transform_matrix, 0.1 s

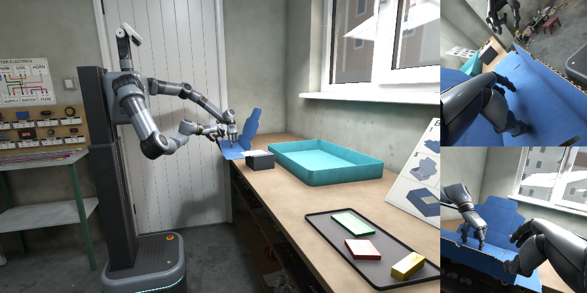R 493 43 915, 46 45 -77, 87 -7 48, 40, tips 17 19 123, 26 76 125, 6 76 124, -13 40 67. L 620 219 822, 5 -3 -100, 6 100 -2, 47, tips 15 -4 123, 28 -91 125, 6 -44 75, -13 -40 67. Base. Camera 276 -1329 1192, 16 96 -23, 98 -18 -6
right matrix: -0.158 0.875 0.458 0.493 0.891 -0.073 0.448 0.043 0.425 0.479 -0.768 0.915; gripper: 0.040; thumb: 0.017 0.019 0.123; index: 0.026 0.076 0.125; middle: 0.006 0.076 0.124; ring: -0.013 0.040 0.067
left matrix: -0.997 0.058 0.045 0.620 0.057 0.998 -0.027 0.219 -0.047 -0.024 -0.999 0.822; gripper: 0.047; thumb: 0.015 -0.004 0.123; index: 0.028 -0.091 0.125; middle: 0.006 -0.044 0.075; ring: -0.013 -0.040 0.067
base: 0.000 0.000 0.000

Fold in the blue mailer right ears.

right matrix: -0.067 0.937 0.344 0.519 0.780 -0.166 0.604 0.008 0.623 0.309 -0.719 0.918; gripper: 0.041; thumb: 0.017 0.017 0.123; index: 0.026 0.075 0.125; middle: 0.006 0.075 0.124; ring: -0.013 0.040 0.068
left matrix: -0.997 0.059 0.046 0.619 0.058 0.998 -0.027 0.220 -0.048 -0.024 -0.999 0.807; gripper: 0.048; thumb: 0.016 -0.003 0.123
